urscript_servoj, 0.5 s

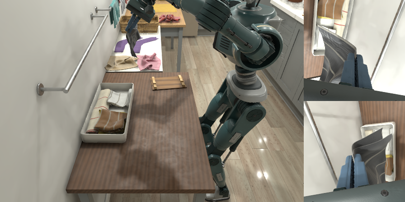R joints 134 31 -110 91 -82 75 -33, 558 -140 475, 56 0 -83, -83 0 -56, 3. L joints 128 26 -103 87 -86 79 -30, 564 103 476, 56 1 -83, 83 0 56, 3. Torso joints 454. Base. Camera 464 1062 819, 1 -80 -61, -100 0 -2
servoj([2.3314, 0.5398, -1.9283, 1.5804, -1.4255, 1.3021, -0.5715]) # right
rq_move(248) # right
servoj([2.2323, 0.4519, -1.7976, 1.5139, -1.5038, 1.3836, -0.5254]) # left
rq_move(249) # left
set_torso([0.454])
set_base([0.000, 0.000, 0.0000])

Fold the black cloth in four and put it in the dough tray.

servoj([2.2622, 0.4890, -1.9854, 1.7377, -1.4768, 1.2174, -0.3727]) # right
rq_move(242) # right
servoj([2.1568, 0.6263, -1.8590, 1.7651, -1.5776, 1.3162, -0.4393]) # left
rq_move(255) # left
